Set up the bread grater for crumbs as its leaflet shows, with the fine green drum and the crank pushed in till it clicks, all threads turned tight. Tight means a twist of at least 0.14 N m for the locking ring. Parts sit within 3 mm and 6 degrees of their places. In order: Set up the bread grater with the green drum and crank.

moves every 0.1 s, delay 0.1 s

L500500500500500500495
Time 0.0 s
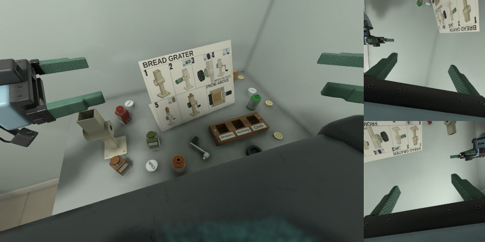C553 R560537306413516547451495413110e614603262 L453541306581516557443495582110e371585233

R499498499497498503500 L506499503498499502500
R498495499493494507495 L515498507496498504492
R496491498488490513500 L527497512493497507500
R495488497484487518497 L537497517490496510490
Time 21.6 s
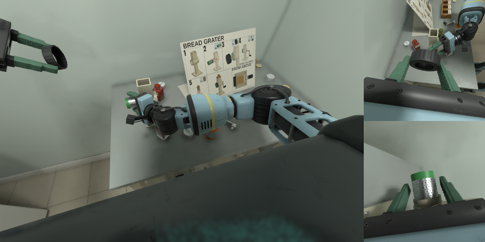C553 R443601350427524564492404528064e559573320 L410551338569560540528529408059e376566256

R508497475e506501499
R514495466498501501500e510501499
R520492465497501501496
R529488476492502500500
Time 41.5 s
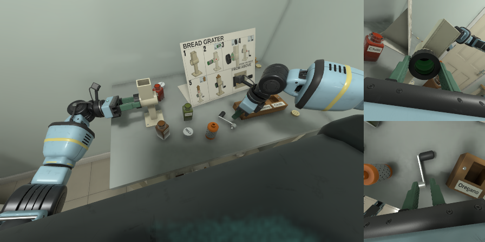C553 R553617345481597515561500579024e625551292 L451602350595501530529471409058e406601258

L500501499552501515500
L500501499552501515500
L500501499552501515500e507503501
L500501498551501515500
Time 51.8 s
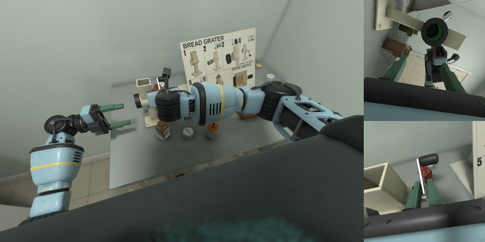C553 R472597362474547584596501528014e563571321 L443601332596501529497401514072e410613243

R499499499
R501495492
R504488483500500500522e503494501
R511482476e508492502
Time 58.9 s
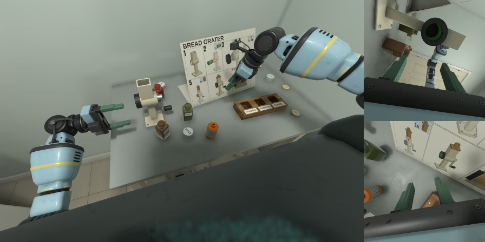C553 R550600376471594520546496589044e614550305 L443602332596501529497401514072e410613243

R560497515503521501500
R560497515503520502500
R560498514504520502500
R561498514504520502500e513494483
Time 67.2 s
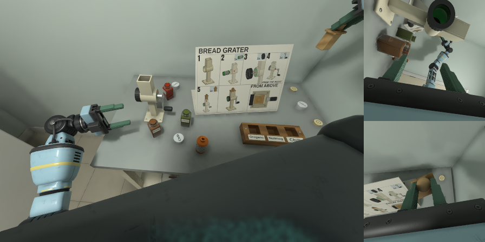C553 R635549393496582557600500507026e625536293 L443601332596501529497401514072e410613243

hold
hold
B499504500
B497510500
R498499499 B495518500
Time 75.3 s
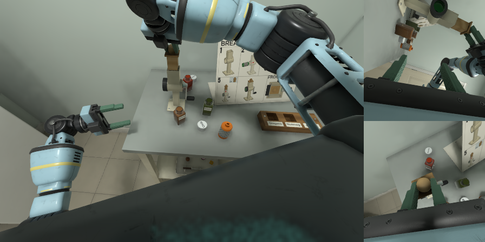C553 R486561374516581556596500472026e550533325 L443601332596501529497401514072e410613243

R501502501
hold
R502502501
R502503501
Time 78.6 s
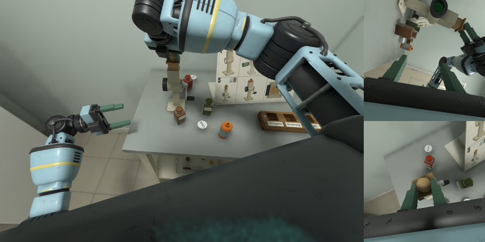C553 R486569375516581557596501472026e551537326 L443601332596501529497401514072e410613242

R500503500
R499503500
R499502500500500501500
R500502499
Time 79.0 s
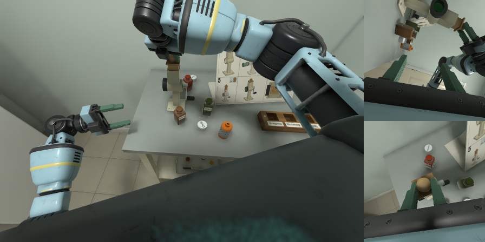C553 R486570375516581557596501472026e551538326 L443601332596501529497401514072e410613242

R501503500
R500503500
R500502500
R499502500
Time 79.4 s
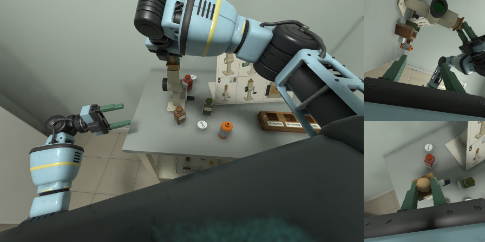C553 R486571375515581557596502472026e552539326 L443601332596501529497401514072e410613242

R500503500
R500503500
R500503499
R500503499
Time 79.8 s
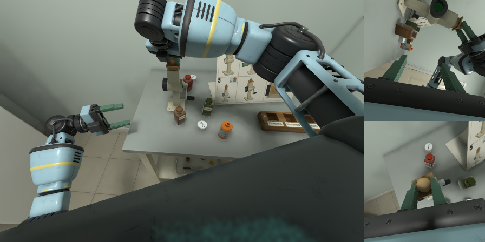C553 R486572375515581557596502472026e552539326 L443601332596501529497401514072e410613242

R500503500
R500502500
R499502500
R499502500
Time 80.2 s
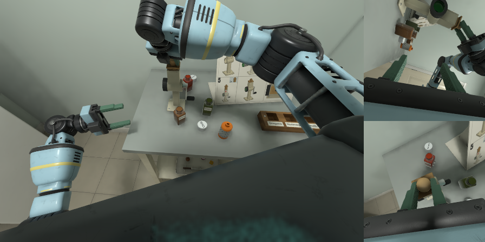C553 R486573375515581557596502472026e552540326 L443601332596501529497401514072e410613242

R500503500
R500502499
R500503499
R500503500
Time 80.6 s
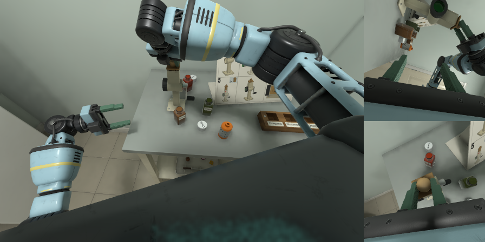C553 R486574375515581557596502472026e552541326 L443601332596501529497401514072e410613242

R500503500499500500500
R500501500
R500501499500499500500
R500502499
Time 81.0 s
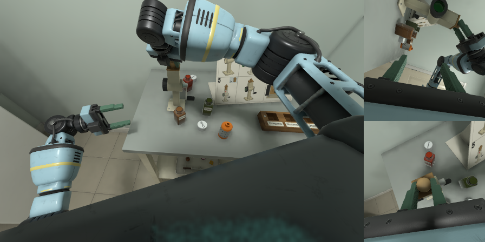C553 R486575375515581557596502472026e552541326 L443601332596501529497401514072e410613242

R500503500
R500504500
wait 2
R500504500499500500500
hold
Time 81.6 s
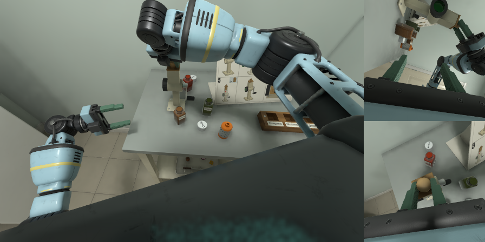C553 R486576375515581557596501473026e552542326 L443601332596501529497401514072e410613243

R500503500499501499500
R500500500500500500500
hold
L500500500
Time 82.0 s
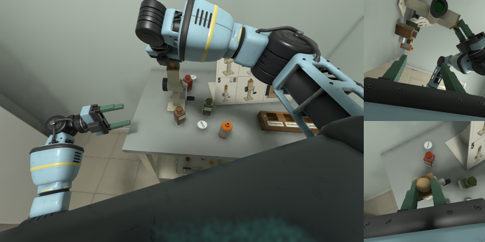C553 R486575375515581557596501473026e552541326 L443601332596501529497401514072e410613242

hold
hold
R500500500500500500520
hold
hold
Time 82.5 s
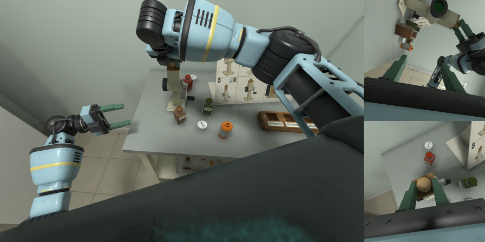C553 R486575375515581557596501473039e552541326 L443601332596501529497401514072e410613242

hold
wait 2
R498489494
R496477488
R494462482e496476498
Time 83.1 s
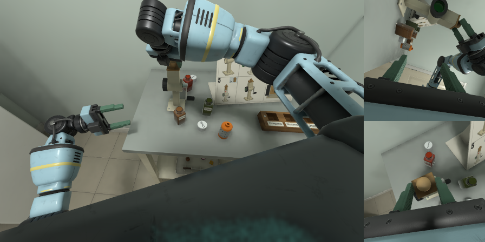C553 R486574374515581557596501473046e552541326 L443601332596501529497401514072e410613242

R494453478500500500517e496458495
R495447480e498445490
R496450484499500500520e496447487
R497460490e496459487
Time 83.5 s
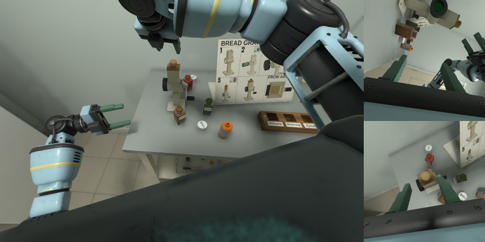C553 R484554366515581557596501473064e550524323 L443601332596501529497401514072e410613243

R498472494e498471489
R499485497
R500497499500500500500
hold
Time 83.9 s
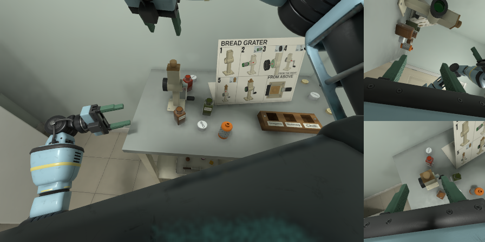C553 R483541362515581556596500473070e549511319 L443601332596501529497401514072e410613242

hold
R500500500
hold
hold
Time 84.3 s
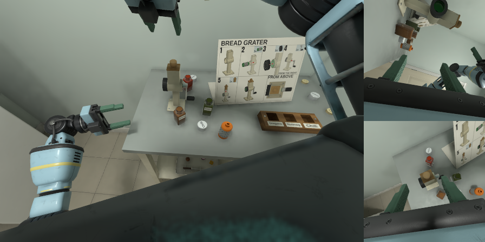C553 R483541362515581557596501473070e549511319 L443601332596501529497401514072e410613242

hold
hold
hold
hold
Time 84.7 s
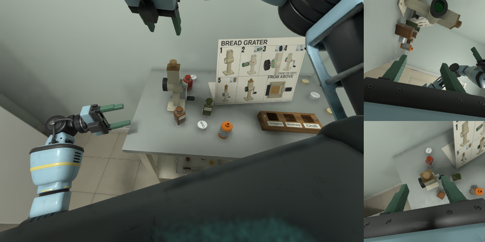C553 R483541362515581557596501473070e549511319 L443601332596501529497401514072e410613242

done
